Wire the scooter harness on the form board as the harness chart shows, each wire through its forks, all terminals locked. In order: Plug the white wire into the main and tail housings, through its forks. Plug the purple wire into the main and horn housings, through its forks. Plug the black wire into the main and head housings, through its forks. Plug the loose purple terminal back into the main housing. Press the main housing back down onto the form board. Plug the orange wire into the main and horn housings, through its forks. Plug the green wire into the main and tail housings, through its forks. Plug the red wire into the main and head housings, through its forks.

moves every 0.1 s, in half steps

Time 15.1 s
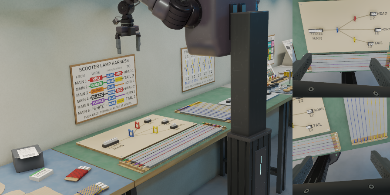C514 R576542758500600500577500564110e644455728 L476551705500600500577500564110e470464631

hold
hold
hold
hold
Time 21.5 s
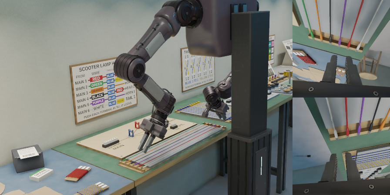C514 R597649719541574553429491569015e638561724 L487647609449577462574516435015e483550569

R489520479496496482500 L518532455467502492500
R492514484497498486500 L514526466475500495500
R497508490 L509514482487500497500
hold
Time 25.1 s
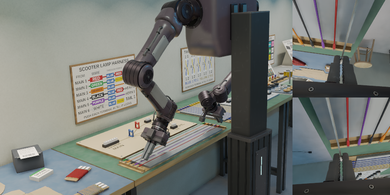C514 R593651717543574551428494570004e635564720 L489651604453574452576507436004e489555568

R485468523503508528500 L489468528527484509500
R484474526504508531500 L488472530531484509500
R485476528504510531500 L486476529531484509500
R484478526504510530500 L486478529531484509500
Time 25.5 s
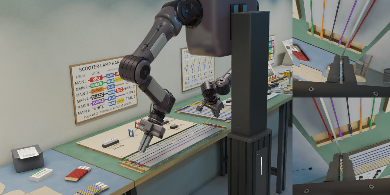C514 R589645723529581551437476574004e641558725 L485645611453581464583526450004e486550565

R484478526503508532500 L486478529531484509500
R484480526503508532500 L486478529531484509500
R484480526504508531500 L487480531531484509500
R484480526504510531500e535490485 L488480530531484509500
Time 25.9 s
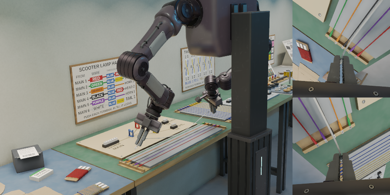C514 R585641729512585552450460577004e649554725 L482641618451585478586541469004e485546563

R480478528503510532500e541494471 L486480529531484509500
R482480527502510530500e547494465 L485480532531482509500
R483480529504510530500e544490467 L485480532530482507500
R481480529503510532500 L484482535530484507500
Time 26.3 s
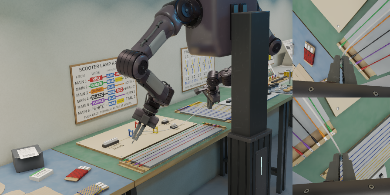C514 R581637736497585553467449580004e658552718 L479637625449585491586551491004e485545562

R479482530501512533500 L485484537530484507500e502498495
R478482531500512531500 L481484538532482506500
R477482534500514531500 L480486541531482505500
R477484534498516532500 L483488542532484502500
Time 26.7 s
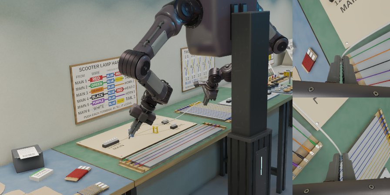C514 R575633743482582554489444582004e665550713 L474634635445584505583553515004e487545561

R475486535495516531500 L481488543532484502500
R473488536494516532500 L480490546531484500500
R474488538493516530500 L478494546531484500500
R473490540492518529500 L478496546530484498500
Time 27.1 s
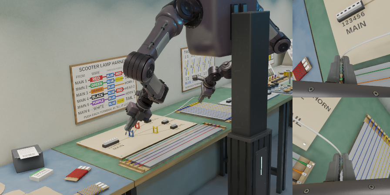C514 R569630752470579553512448585004e667549711 L469632645444581517580547538004e490547559

R471492541490520529500 L478498549530486496500
R470494539490520529500 L477500552529488495500
R470494539489520528500 L477502552529488495500
R471496541486520525500 L477504552526488494500
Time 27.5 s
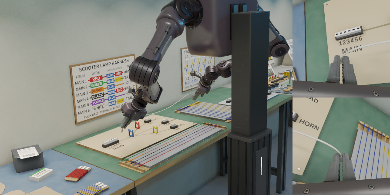C514 R562630761461576552536461585004e665553708 L464633657445578529576534555004e495552560

R470498542484520526500 L477504552525488492500
R470500542484520526500 L475506553527490491500
R470498542484520526500 L475506553527490491500e513526522
R470498542484520526500 L477506552527490491500e511528526
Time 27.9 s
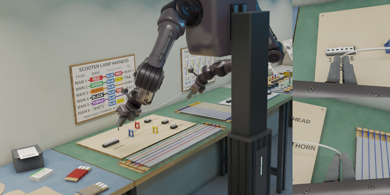C514 R555630771454574549555480581004e659560706 L458634669447575539573517566004e499558564

R470500542486518525500 L477508552525490492500e512530530
R472504538487518522500 L478512546522490491500e513528531
R476508532487516520500 L480514541521490492500
R486516521493510513500 L488524526513494496500
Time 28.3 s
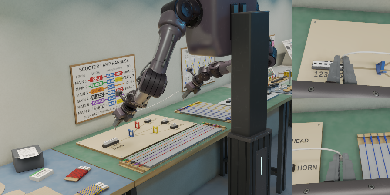C514 R549632779449571548567498575004e651565705 L453638679448571547568501573004e502564571

R494524510496506506500 L496532511506498499500
R498526501499502503500 L501532502
R502520499 L502524499
R501512497 L501512497
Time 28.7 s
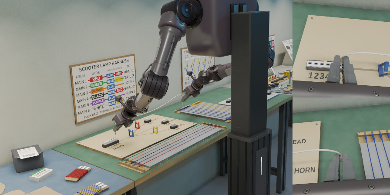C514 R549637780448571548568500574004e648567705 L453644680448571548568500573004e503567575

hold
hold
R502498499
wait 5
L499508498
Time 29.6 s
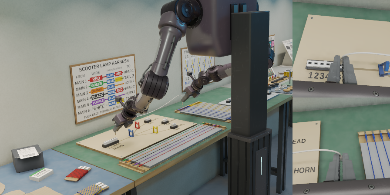C514 R549637780448571548568500574004e647568705 L453644680448571548568500573004e504567575

L499516498
L501516497
L502514499502500499500
L502516499
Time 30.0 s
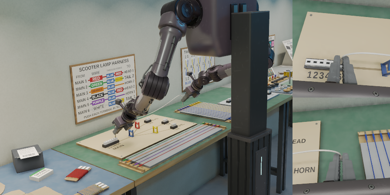C514 R549637780448571548568500574004e647568705 L453647680448571548568500573004e504568576

L503518496
L504524496
L504530496
L504526496
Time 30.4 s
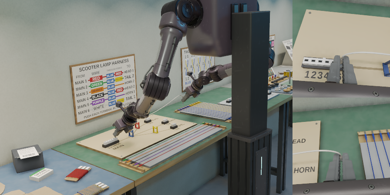C514 R549637780448571548568500574004e647567705 L453651680447569549568499574004e505569578

L504518494
L502504495
L501496497
L501494497
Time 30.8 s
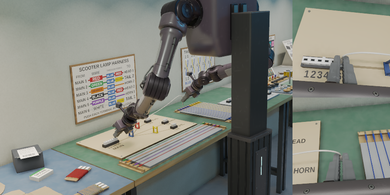C514 R549637780448571548568500574004e647568705 L453651680448570548568500573004e505569578

hold
hold
L501496497
L501498497501500502510
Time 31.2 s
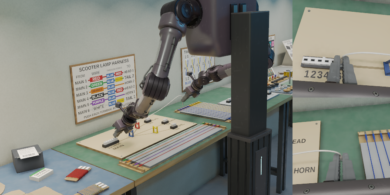C514 R549637780448571548568500574004e647568705 L453651680448571548568500573004e505569578

L501498497500500500505
hold
hold
hold
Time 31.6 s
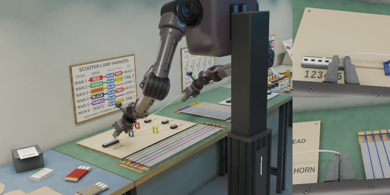C514 R549637780448571548568500574004e647568705 L453651680448571548568499573015e505569578

hold
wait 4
L502500499
hold
hold
